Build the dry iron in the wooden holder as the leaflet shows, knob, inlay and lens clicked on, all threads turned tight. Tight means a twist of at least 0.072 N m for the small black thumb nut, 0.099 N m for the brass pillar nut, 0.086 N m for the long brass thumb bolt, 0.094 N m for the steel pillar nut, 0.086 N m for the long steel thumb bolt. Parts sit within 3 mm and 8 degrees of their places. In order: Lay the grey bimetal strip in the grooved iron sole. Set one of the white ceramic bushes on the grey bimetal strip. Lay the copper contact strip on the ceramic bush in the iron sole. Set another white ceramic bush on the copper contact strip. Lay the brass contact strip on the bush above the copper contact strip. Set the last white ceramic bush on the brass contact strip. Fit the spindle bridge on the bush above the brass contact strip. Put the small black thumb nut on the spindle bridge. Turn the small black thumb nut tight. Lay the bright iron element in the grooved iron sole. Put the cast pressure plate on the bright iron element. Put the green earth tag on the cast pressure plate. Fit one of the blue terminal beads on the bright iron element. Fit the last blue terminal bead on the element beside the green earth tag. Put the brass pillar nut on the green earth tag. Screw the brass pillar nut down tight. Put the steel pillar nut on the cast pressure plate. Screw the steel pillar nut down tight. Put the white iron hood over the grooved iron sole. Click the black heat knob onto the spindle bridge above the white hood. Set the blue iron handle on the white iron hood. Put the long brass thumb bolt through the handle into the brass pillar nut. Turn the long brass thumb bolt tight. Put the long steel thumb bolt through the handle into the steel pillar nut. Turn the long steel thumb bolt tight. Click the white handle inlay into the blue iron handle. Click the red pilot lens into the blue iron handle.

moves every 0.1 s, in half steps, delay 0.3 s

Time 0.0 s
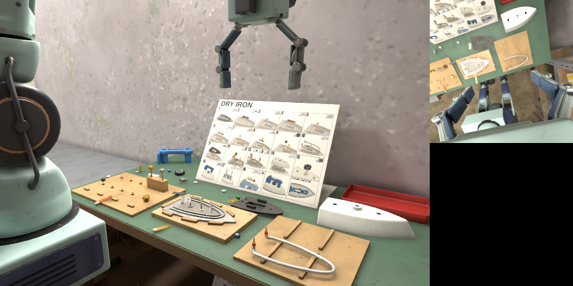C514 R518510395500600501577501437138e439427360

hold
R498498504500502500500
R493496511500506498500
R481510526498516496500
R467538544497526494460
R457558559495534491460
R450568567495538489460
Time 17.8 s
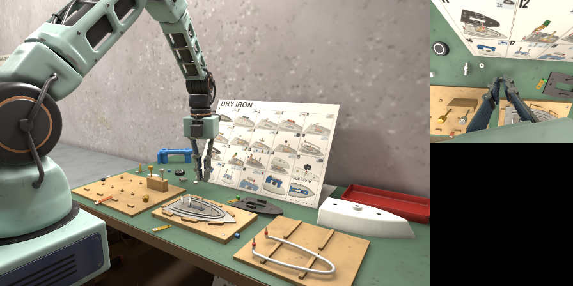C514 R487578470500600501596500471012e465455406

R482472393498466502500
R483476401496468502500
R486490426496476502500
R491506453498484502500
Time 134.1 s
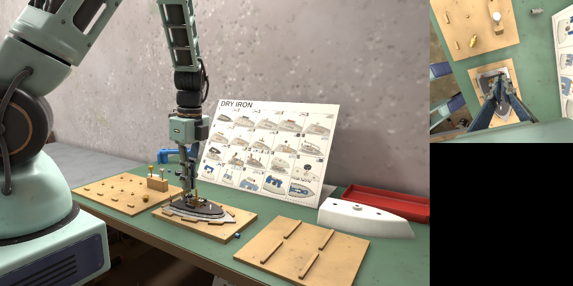C514 R479574442494600504560501580005e472443377

hold
R500500500500496500500
R500502500500492500500
R500504500
R500506500
R500506500
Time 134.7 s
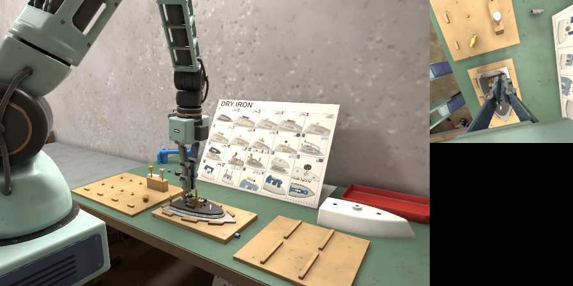C514 R478574442494600504559500580005e472443377

R500506500
hold
hold
hold
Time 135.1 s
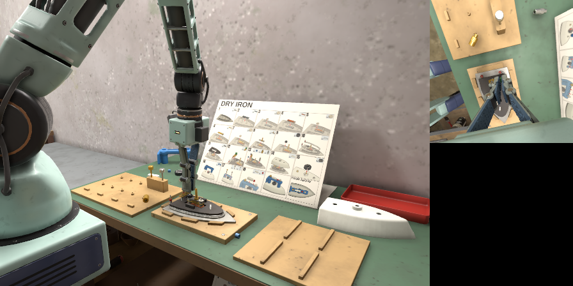C514 R478575442494600504558501582005e473443378

R500506500
R500514500
R500512500
R500506500
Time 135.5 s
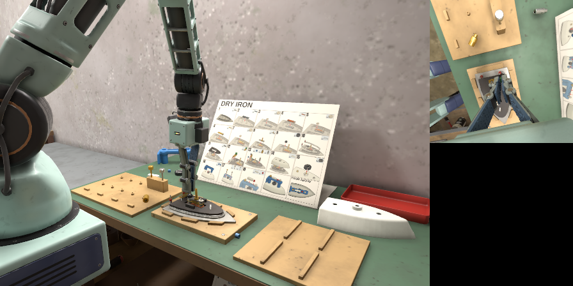C514 R478576442494600504558500582005e473444378

hold
hold
hold
R500500498500500500510
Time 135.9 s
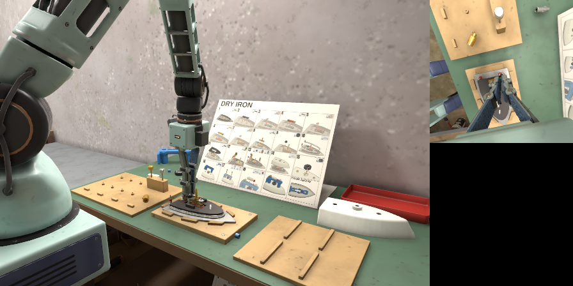C514 R478578442494600504558500582005e474445379

R500500500500500500507
hold
hold
R500486500
R500458502
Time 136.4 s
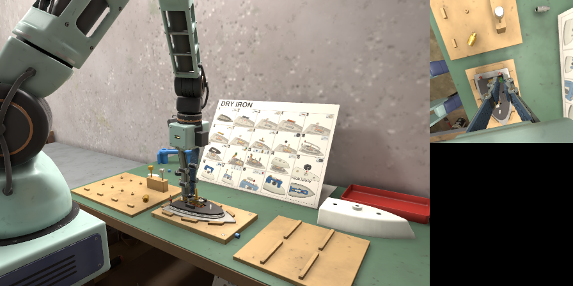C514 R478578442494600504558500582013e474445379

R494448517
R487466541
R478484568498502498512
R469496591498504498500
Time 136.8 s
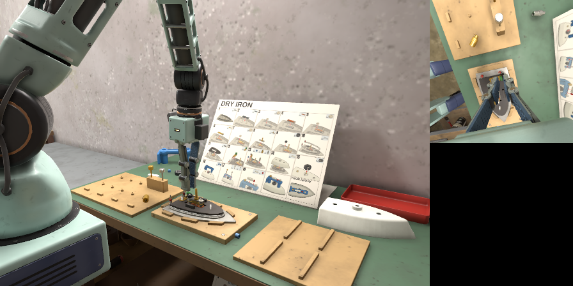C514 R478572442494600504558500582013e472443377

R466500605498504498500
R465502609
R465500611500502498500
R466500607500504496500
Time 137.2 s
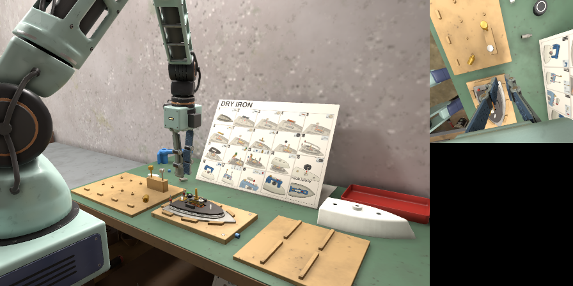C514 R473569459495600503559501581025e470445385

R463500609500504496500
R463500609500502496500
R465500609500502498500
R465500609500504498500
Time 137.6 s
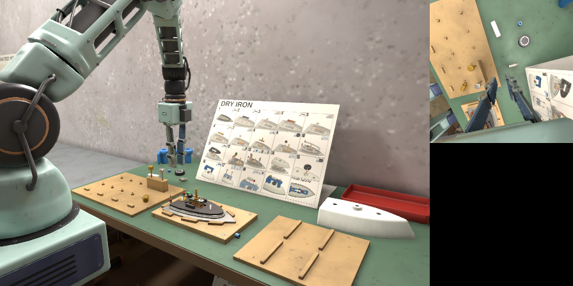C514 R465569483497600501561501579025e469455403

R468512601500504496500
R472532587
R478548566
R490556537502500498500
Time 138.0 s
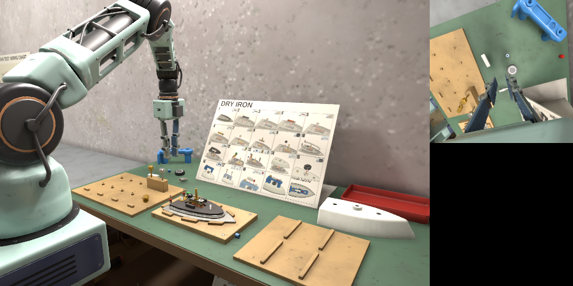C514 R457569506498600499563502578025e461470421

R498544516
R501520506
hold
hold
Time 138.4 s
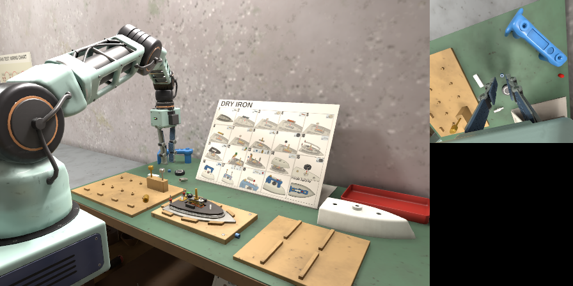C514 R453579518499600499563501577025e453488433

hold
hold
hold
hold
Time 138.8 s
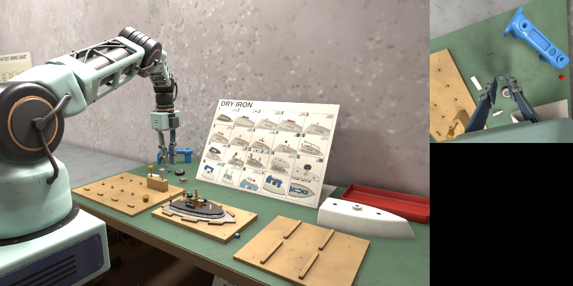C514 R453580519500600500563500577025e453489433

hold
R500522498500502500500
R500540498
R500534500
R500512502
R500502500
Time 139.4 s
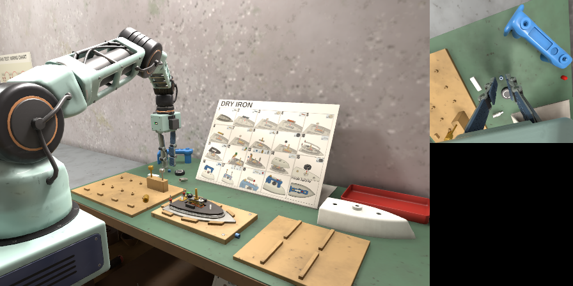C514 R453583518500600500564500577025e453490434

hold
hold
R500500500500500500475
hold
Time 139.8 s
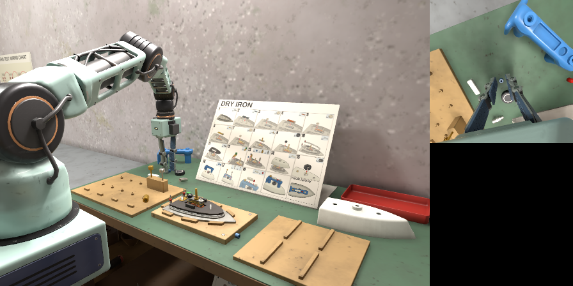C514 R453586518500600500564500577025e453492434

hold
hold
hold
hold
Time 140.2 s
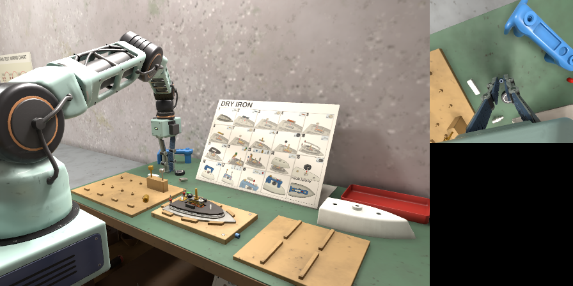C514 R453587518500600500564500577010e454492434

hold
hold
R500480500
R500456498
R501432490e510460483
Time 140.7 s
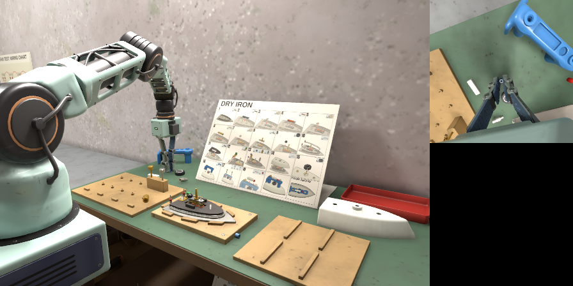C514 R453587518500600500564500577010e454492434

R505422478
R510432451
R511454421
R518470399498498500500
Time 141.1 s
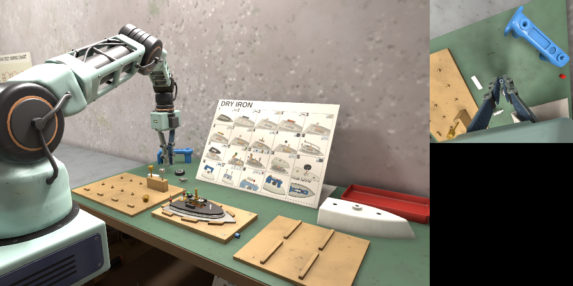C514 R453578518500600500564500577010e454487432

R519478391498498502500
R517484389498498502500
R517484389
R517484389498498502500
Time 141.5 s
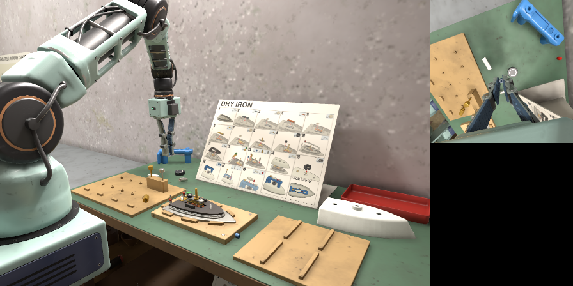C514 R456567502501600501563499577010e460467419

R517484387
R519484389496498502500
R519484389
R517490389498498500500
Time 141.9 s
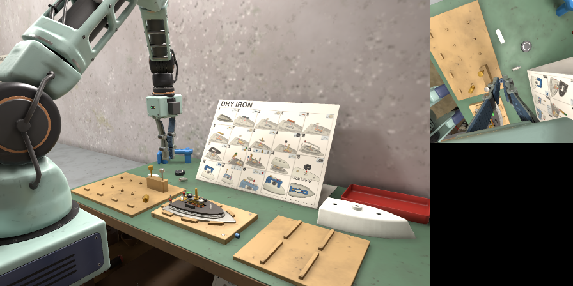C514 R460563477500600501562499578010e463450400

R517500389
R515524401498498500500
R514546417498498502500
R510556447e521506494
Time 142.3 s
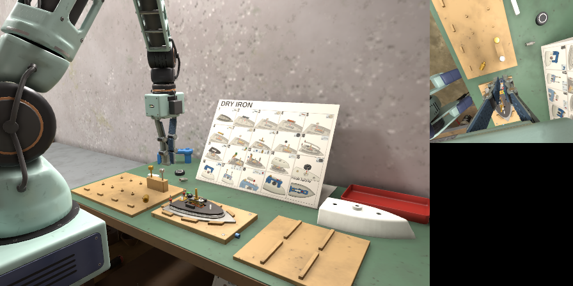C514 R464560453500600501562499579010e459438382

R505550474
R501534490
R500516498
R500506500
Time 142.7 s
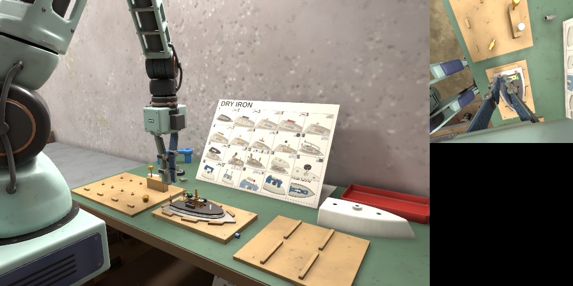C514 R467568435500600500561500579010e459435375

hold
R500500500
hold
hold
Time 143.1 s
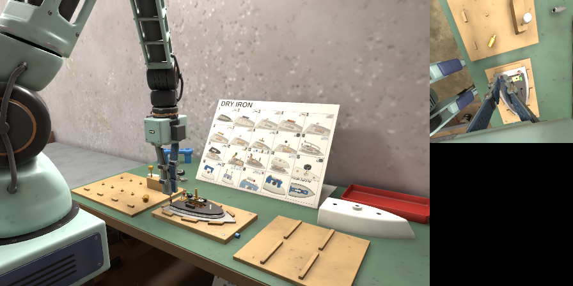C514 R467573434500600500561500579010e461437377

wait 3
R500502500
R498504500
R498506500
R500506500
R500504500
R500504500
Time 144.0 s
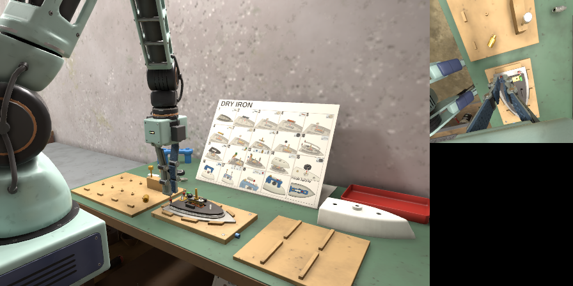C514 R467574434500600500561500579010e461437377

hold
hold
hold
R500508500
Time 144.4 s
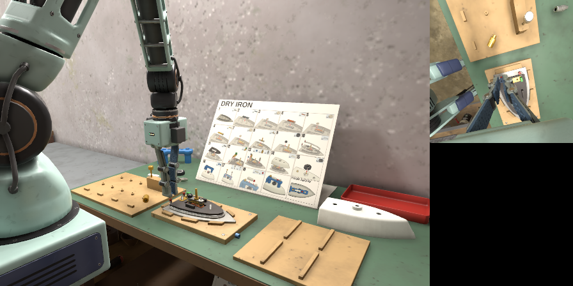C514 R467575434500600500561500579010e462437378

R500514500
R500510500
hold
hold
R500500500500498500510
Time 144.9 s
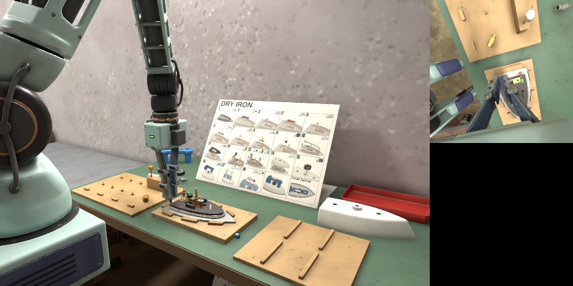C514 R467576434500600500561500579010e463438379

R500502500500498500508
hold
R500500500
R500484500
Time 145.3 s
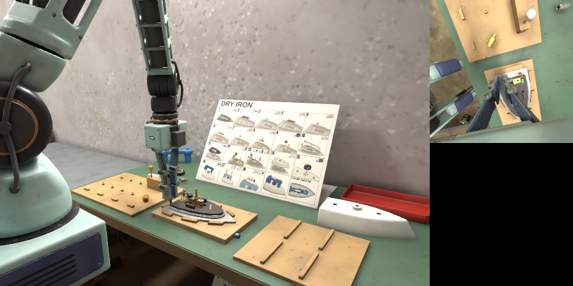C514 R467577434500600500560500580010e463438379

R500458500
R511444491
R527444477500502500500
R551462460500502502505
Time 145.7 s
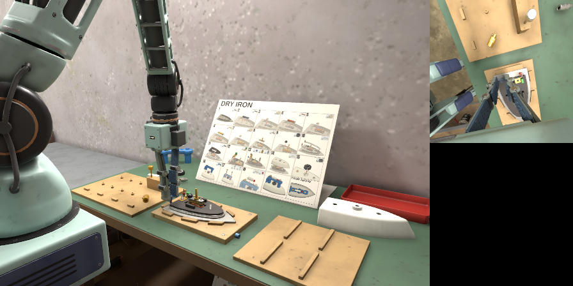C514 R467576434500600500560500580018e462438378

R573486442
R589504430500502502500
R595508424
R593506424500502500500
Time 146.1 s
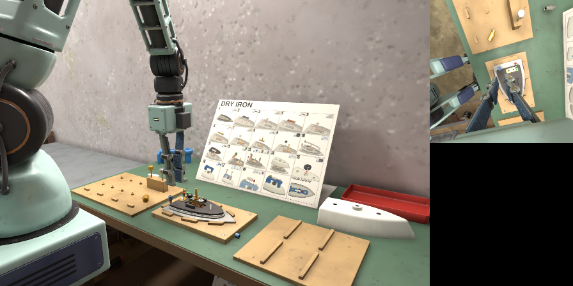C514 R473565429500600501561500579019e457433369

R593508424500502500500
R589524430500502500500
R578550438
R555564456
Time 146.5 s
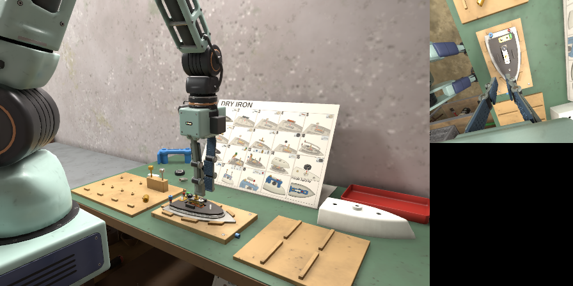C514 R493566413498600501562500579023e461433360

R531564477
R511546491
R502520500
hold
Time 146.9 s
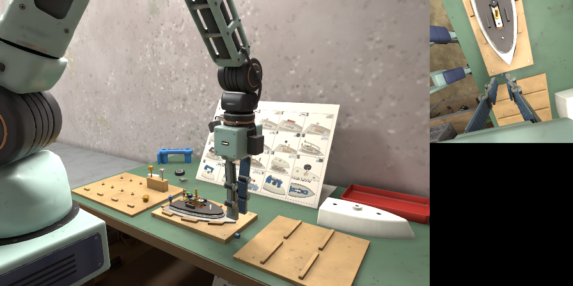C514 R509575400497600502562500578023e473439356

hold
R498500500500502500500
hold
R500500500500500500500
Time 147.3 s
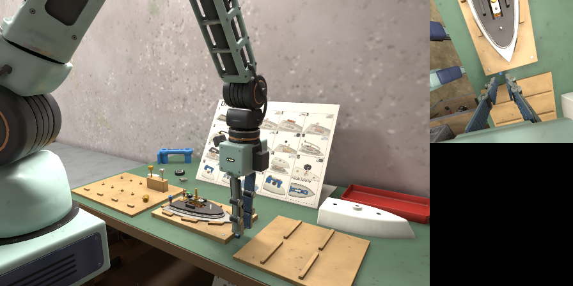C514 R511581399498600501562500578023e477442357

hold
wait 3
R500520504498494498500
R497538506498488496500
R497532506498490498500
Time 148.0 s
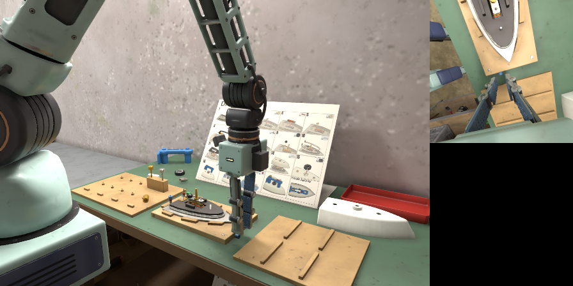C514 R511581399498600501563500578023e477441357

R500512502
R500502498
hold
R500500500
